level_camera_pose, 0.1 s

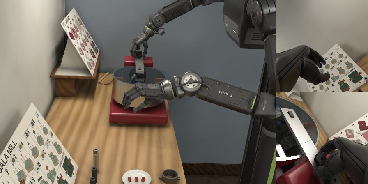R 34 552 1713, 2 100 2, -91 3 -41, 36, tips 12 15 104, 21 64 105, 6 64 105, -8 34 53, -18 33 47. L 1 491 998, -57 82 -2, 82 57 2, 22, tips 12 -22 104, 18 -57 106, 3 -57 106, -11 -58 102, -23 -59 92. Base. Camera 795, 2 40 91, 100 -5 0
R509638678502600502409503459036t500500500i500500500m500500500r500500500l500500500 L500623499443582498582557502022t500500500i500500500m500500500r500500500l500500500 B500500500

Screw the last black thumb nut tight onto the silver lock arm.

R508637678500600501439501421037r500500502 Ll499500500
